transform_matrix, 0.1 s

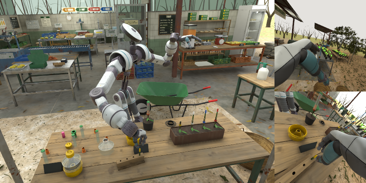R 544 -696 158, 0 1 -100, 14 99 1, 24, tips 22 36 154, 34 80 154, 9 80 154. L 590 450 714, 81 -20 -55, -49 -75 -44, 119, tips 21 13 152, 30 -130 154, 6 -130 154. Base. Camera 1054 -1535 1041, -48 77 -42, 85 52 -2
right matrix: -0.990 0.141 0.005 0.544 0.141 0.990 0.007 -0.696 -0.004 0.008 -1.000 0.158; gripper: 0.024; thumb: 0.022 0.036 0.154; index: 0.034 0.080 0.154; middle: 0.009 0.080 0.154
left matrix: 0.329 -0.490 0.807 0.590 -0.624 -0.754 -0.203 0.450 0.709 -0.437 -0.554 0.714; gripper: 0.119; thumb: 0.021 0.013 0.152; index: 0.030 -0.130 0.154; middle: 0.006 -0.130 0.154
base: 0.000 0.000 0.000

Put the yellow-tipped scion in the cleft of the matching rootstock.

right matrix: -0.990 0.142 0.001 0.542 0.142 0.990 0.003 -0.698 0.000 0.003 -1.000 0.157; gripper: 0.023; index: 0.034 0.081 0.154; middle: 0.009 0.081 0.154
left matrix: 0.330 -0.490 0.807 0.591 -0.624 -0.755 -0.203 0.450 0.708 -0.437 -0.555 0.713
